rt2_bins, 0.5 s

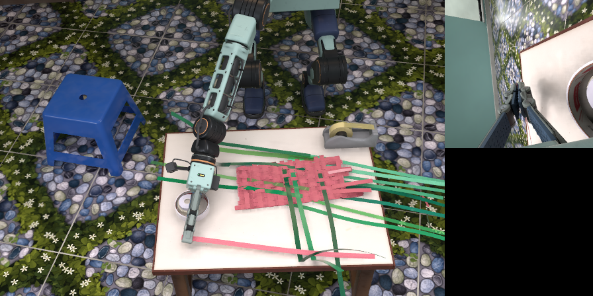R 895 -305 50, 85 -22 -48, -52 -17 -84, 1. Camera 1719 -127 1312, -66 -5 -75, -1 100 -7

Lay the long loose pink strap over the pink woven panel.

0 113 128 193 128 128 128 254
